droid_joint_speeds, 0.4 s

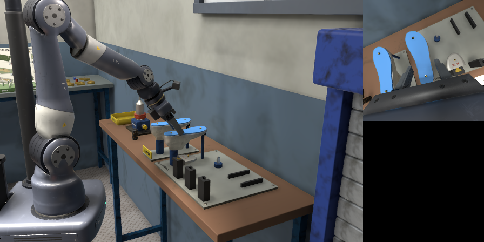R joints -38 8 112 -21 29 35, 412 222 1001, 53 18 -83, 31 -95 -1, 58. Torso joints 459. Base. Camera 367 -964 1389, 5 96 -29, 100 -5 0

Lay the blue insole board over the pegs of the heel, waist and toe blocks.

[-0.07, -0.38, -0.01, 0.12, 0.39, -0.11, 0.27, 0.000, 0.000, 0.000, 0.000]
